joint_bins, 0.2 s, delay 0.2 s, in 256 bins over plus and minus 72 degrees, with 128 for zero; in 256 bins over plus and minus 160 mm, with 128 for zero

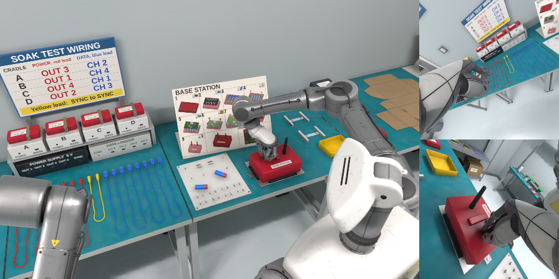R joints 90 49 -90 88 119 -107 -148, 600 -252 81, 0 1 -100, -92 -39 0, 5, tips 17 39 134, 27 60 136, 6 60 135, -11 46 60. L joints 5 92 44 119 97 -100 33, 439 513 389, 0 0 -100, -100 0 0, 0, tips 27 -85 103, 30 -114 134, 6 -44 70, -11 -41 63. Torso joints 625. Base. Camera -113 455 998, 65 -40 -65, -54 -84 -1

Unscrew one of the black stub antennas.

128 128 128 128 128 128 128 8 122 114 133 130 134 131 128 134 130 128 128 128 128 128 128 128 128 128 128 0 128 128 128 128 128 128 128 128 128 128 128 128 128 128 128 128
